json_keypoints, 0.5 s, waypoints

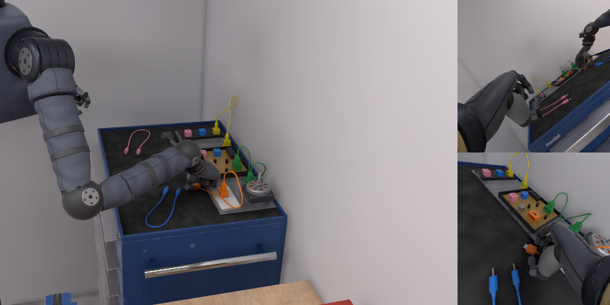R 452 -344 6, 3 30 -95, 100 2 3, 18, tips 17 24 106, 17 70 108, 6 43 74, -10 40 66, -21 39 60. L 367 114 123, 50 -55 -67, -45 50 -74, 8, tips 17 -30 106, 18 -64 108, 6 -43 74, -10 -40 66, -21 -39 60. Base. Camera -522 -1375 841, 65 61 -45, 70 -71 6
{"right": {"points": [449.2, -379.1, 121.1, 433.5, -343.9, 5.9, 471.1, -343.3, 7.1], "thumb": [17.2, 23.9, 106.5], "index": [17.0, 69.8, 107.7], "middle": [6.4, 43.3, 74.0], "ring": [-9.7, 39.9, 66.3], "little": [-21.4, 39.0, 59.6]}, "left": {"points": [307.1, 180.1, 203.0, 360.7, 121.3, 112.0, 373.3, 107.0, 133.2], "thumb": [17.3, -30.2, 106.4], "index": [17.6, -64.2, 107.8], "middle": [6.1, -43.1, 74.0], "ring": [-9.8, -40.2, 66.0], "little": [-21.3, -38.8, 59.6]}, "base": [0.0, 0.0, 0.000]}

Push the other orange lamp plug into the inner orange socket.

{"right": {"points": [449.0, -379.2, 111.9, 433.4, -343.8, -3.3, 471.0, -343.3, -2.0], "thumb": [17.9, 23.6, 106.5], "index": [16.7, 70.0, 107.6], "middle": [6.4, 43.5, 73.7], "ring": [-10.4, 40.3, 66.9], "little": [-20.9, 39.1, 59.2]}, "left": {"points": [307.0, 180.2, 202.9, 360.5, 121.5, 111.8, 373.4, 107.1, 133.2], "thumb": [17.1, -30.2, 106.6], "index": [17.4, -63.7, 107.6], "middle": [6.1, -43.3, 74.3], "ring": [-9.9, -40.2, 66.0], "little": [-21.1, -38.9, 59.6]}}
